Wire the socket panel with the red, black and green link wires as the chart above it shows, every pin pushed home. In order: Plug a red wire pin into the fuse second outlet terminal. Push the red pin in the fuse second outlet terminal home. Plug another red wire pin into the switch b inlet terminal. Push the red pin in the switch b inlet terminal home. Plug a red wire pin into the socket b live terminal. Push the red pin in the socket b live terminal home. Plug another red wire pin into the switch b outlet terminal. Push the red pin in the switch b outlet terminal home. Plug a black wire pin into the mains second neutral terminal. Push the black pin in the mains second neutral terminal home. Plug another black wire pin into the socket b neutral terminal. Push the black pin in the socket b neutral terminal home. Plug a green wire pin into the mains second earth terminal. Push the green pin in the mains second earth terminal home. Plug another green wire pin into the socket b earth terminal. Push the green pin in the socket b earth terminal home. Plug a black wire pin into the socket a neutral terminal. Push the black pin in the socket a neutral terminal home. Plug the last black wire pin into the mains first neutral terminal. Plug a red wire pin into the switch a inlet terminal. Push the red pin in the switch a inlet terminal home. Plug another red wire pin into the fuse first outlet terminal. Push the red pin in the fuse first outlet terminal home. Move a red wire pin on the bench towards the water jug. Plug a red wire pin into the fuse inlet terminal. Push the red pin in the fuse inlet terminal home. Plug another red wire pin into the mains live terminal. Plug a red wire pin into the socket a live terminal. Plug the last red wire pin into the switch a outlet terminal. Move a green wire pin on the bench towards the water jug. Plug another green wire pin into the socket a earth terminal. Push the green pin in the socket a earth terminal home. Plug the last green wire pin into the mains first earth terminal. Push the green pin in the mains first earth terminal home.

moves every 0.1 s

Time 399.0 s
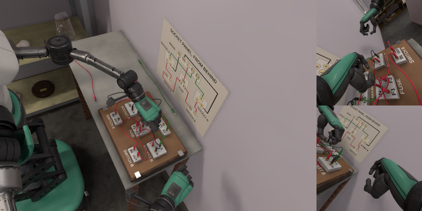C554 R536697312533582546548443567005t518532606i518561607m507544574r490540566l478539560e431672250 L510701364520597489432522570006t518468606i518438608m506456575r490460566l479461559e413667429

L500509502498500501500
L498512502
L498514501
L499516500
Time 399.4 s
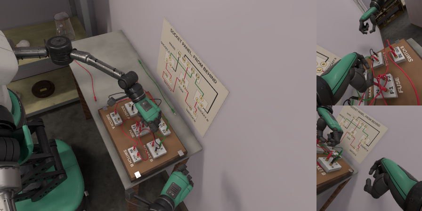C554 R536697312534582546548443567005t518532606i518561607m507544574r490540566l478539560e431672250 L510704364519597487432523570004t517466606i518438608m506456575r490460566l479461559e413668429

L500516500t501502501
L501519500t502503502
Lt503505503
hold
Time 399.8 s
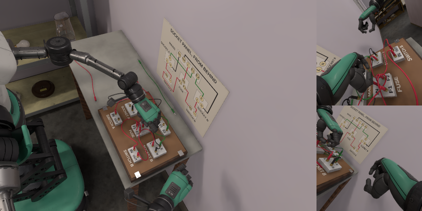C554 R535697312534582546548443567005t518532606i518561607m507544574r490540566l478539560e431672250 L509704364519597488432522570002t516464604i518438608m506456575r490460566l479461559e413668428

Lt503507504
Lt504507504
Lt504508505
hold
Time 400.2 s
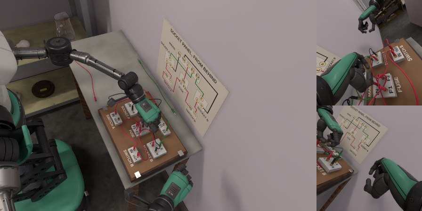C554 R535697312534582546548443567005t518532606i518561607m507544574r490540566l478539560e431672250 L509704364518598488432521570003t516465605i518438608m506456575r490460566l479461559e413668428

Lt505508505
Lt505509504
Lt505509504
hold
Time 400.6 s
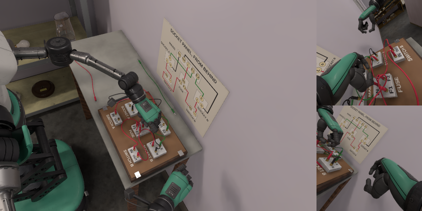C554 R536697312534582546548443567005t518532606i518561607m507544574r490540566l478539560e431672250 L509704364518598488432521570004t517466606i518438608m506456575r490460566l479461559e413668428

Lt505514505i499497500
L500518501t505521503i498491500
L500517501t505528501i498486500
L500515502t504534503i498484505
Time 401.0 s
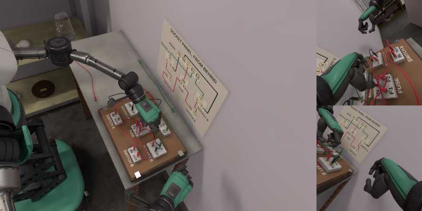C554 R536697312534582546548443566005t518532606i518561607m507544574r490540566l478539560e431672250 L509704363518598488432521570017t517474606i517429608m506456575r490460566l479461559e413668428

L500514503t502531504i498488505
L500511504t503528502i499494504
R500499503 L499509506t503525500
R499495508 L499506507t503524499
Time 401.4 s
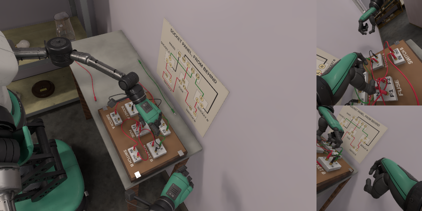C554 R536697312533582547548443566005t518532606i518561607m507544574r490540566l478539560e431672249 L510703362517598488432521570035t516487611i515418613m506456575r490460566l479461559e413667427

R496492515499501502500 L499504507t503524498e498499510
R493487524497502503500 L499502507e498495509
R490483533495502504500 L500499507t498518499e498495508
R487481542495503505500 L499492502t496495502
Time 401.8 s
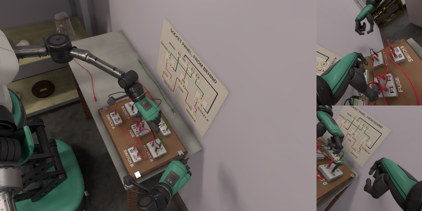C554 R533692321531585543551447568005t518532606i518561607m507544574r490540566l478539560e431671250 L509702365518597487432522570052t520504611i515418613m506456575r490460566l479461559e412665430

R485485546495503506500 L499491500t495488501
R484489550494503506500 L498488501500499500500t496486501
R483494552494504506500 L497485505500498500500t498489500
R483498553494504506500 L495480513500496501500
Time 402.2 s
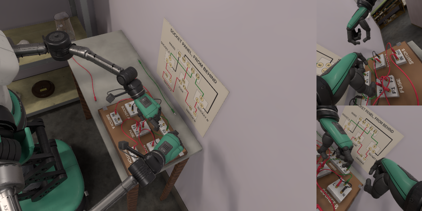C554 R526688341526591534559458569005t518532606i518561607m507544574r490540566l479539560e437666253 L509697365519597487431522569039t515491613i515418613m506456575r490460566l479461559e412662431

R483499553495504506500 L491477520500493502500
R483500553495503506500e525478522 L486479531501491503500
R483500553494503506500e526474527 L482484540501490503500
R483500553494504506500e527471532 L479491547500489503500
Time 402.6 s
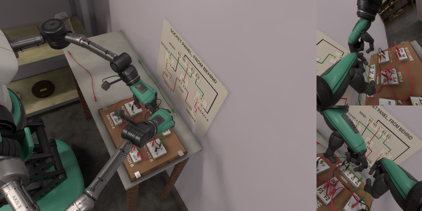C554 R518687362520595525565469570005t518532606i518561607m507544574r490540566l479539560e447656262 L503688377518598490423520560036t515489613i515418613m506456575r490460566l479461559e407655443

R483501553494504506500e526472536 L477499550500489504500
R483499553494504506500 L478500552501490504500
R483499552495504506500 L478500552501490503500
R483499552495503506500 L477500552501489503500
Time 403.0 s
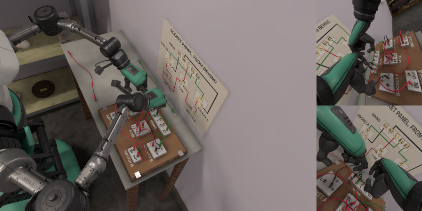C554 R510688384512598515571481568005t518532606i518561607m507544574r490540566l479539560e457645279 L493688398515599493414517547036t515489613i515418613m506456575r490460566l479461559e395653459

R483500552494503506500e517479552 L476500552501489504500
R483500553494503505500e513479556 L477500551501489504500
R483500551495503505500e509483557 L477501551501490504500
R485501546495503505500e505489550 L477501551501490503500
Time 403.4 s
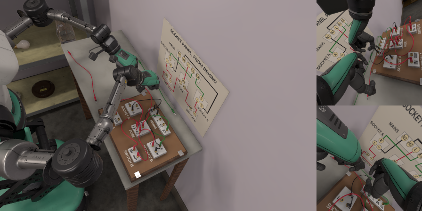C554 R502688405505600506575492566005t518532606i518561607m507544574r490540566l479539560e462637302 L483688419511599496406512533036t515489613i515418613m506456575r490460566l479461559e381653471

R488503538496503504500e503495544 L477502552501489504500
R491502527497502503500e500496531 L477500552501489504500
R494503516498501502500 L477501551501489504500
L477500550501489503500
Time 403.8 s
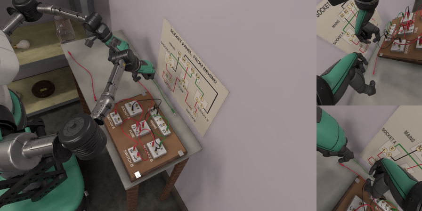C554 R498689417500600500577500564005t518532606i518561607m507544574r490540566l479539560e463635317 L472689441507600498402507518036t515489613i515418613m506456575r490460566l479461559e367654478

R499500501 L477500550501489503500e468501511
L477501551501490503500e470502509
L478501550501490503500e473503507
L480502547500490503500e478503505
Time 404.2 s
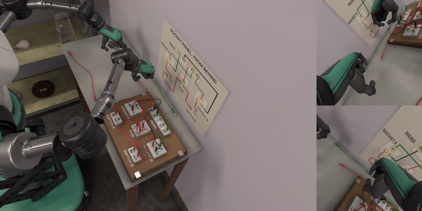C554 R498689417500600500577500564005t518532606i518561607m507544574r490540566l479539560e463635317 L462689462504600500400504503036t515489613i515418613m506456575r490460566l479461559e354655482

L483500541500491503500e482500503
L487500529501494502500
L491500518501496501500
L496501508
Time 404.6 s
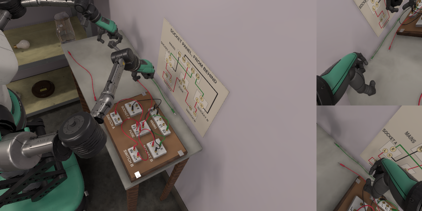C554 R498689417500600500577500564005t518532606i518561607m507544574r490540566l479539560e462635317 L455690475501600500400501493036t515489613i515418613m506456575r490460566l479461559e348655483

hold
hold
hold
hold
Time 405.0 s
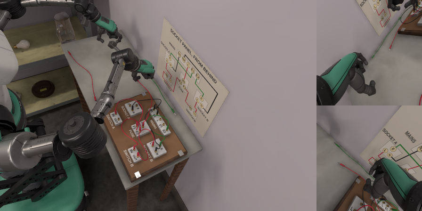C554 R498689417500600500577500564005t518532606i518561607m507544574r490540566l479539560e462635317 L455690476501600500400501492036t515489613i515418613m506456575r490460566l479461559e348656483

R500500500 L499499502
R500504503 L494499511500500501500
R499509508 L490500519
R496517515501500501500 L492500516
